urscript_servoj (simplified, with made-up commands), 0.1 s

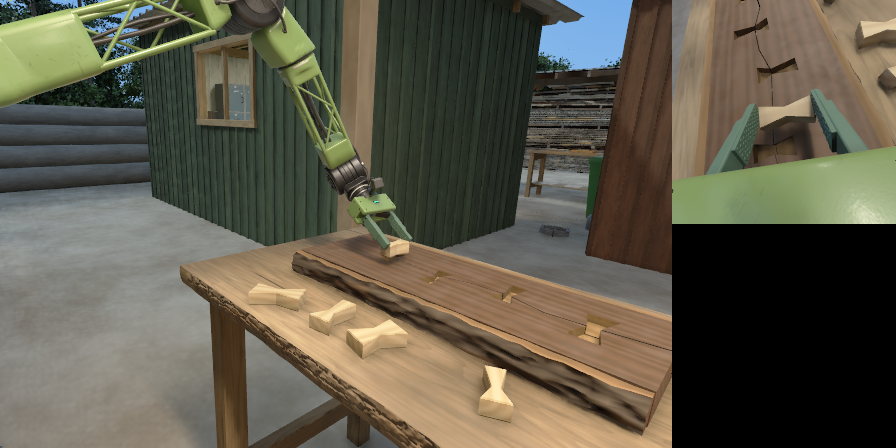R joints -16 62 87 -71 59 -37, 992 56 970, 24 -77 -59, -95 -30 1, 66. Torso joints 816. Base. Camera 502 -739 1245, 37 90 -25, 93 -38 3
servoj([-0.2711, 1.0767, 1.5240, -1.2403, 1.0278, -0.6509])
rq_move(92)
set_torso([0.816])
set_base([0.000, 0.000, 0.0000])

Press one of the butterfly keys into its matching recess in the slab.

servoj([-0.2835, 1.0829, 1.5049, -1.2368, 1.0298, -0.6664])
rq_move(116)
set_base([0.000, 0.000, -0.0003])
